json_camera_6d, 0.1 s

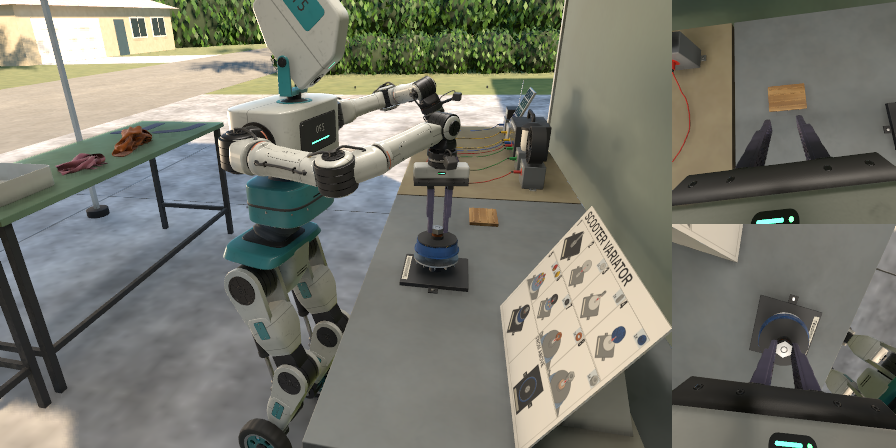R 259 8 1190, 3 91 41, -99 -2 12, 26. L 388 -202 1525, 45 85 28, -19 40 -90, 46. Base. Camera 625, -3 -92 -40
{"right": {"position": [0.259, 0.008, 1.190], "rotation": [-0.121, 0.407, -0.905, -0.992, -0.018, 0.125], "gripper": 0.026}, "left": {"position": [0.388, -0.202, 1.525], "rotation": [0.875, -0.346, -0.340, -0.192, 0.397, -0.898], "gripper": 0.046}, "base": [0.000, 0.000, 0.000]}

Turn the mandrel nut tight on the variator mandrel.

{"right": {"position": [0.260, 0.008, 1.189], "rotation": [-0.470, 0.368, -0.803, -0.882, -0.165, 0.441], "gripper": 0.038}, "left": {"position": [0.389, -0.202, 1.525], "rotation": [0.875, -0.346, -0.340, -0.192, 0.397, -0.898], "gripper": 0.046}, "base": [0.000, 0.000, 0.000]}
